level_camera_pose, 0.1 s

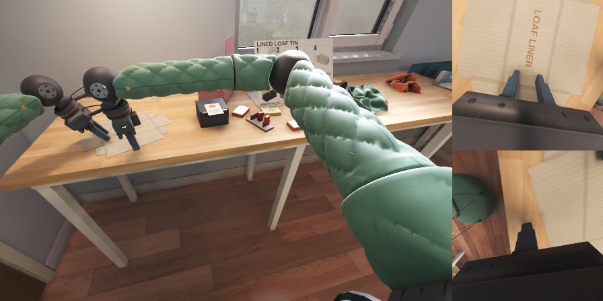R -301 381 474, 7 100 2, -48 2 88, 0. L -455 396 562, 35 90 24, 56 0 -83, 34. Base. Camera 412, 0 64 77, 100 -1 0
R425595368507600502452502588000 L386599390535590524556500417034 B500500500

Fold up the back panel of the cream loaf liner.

R425597369507600502452502588000 L385600388536591523555500417035
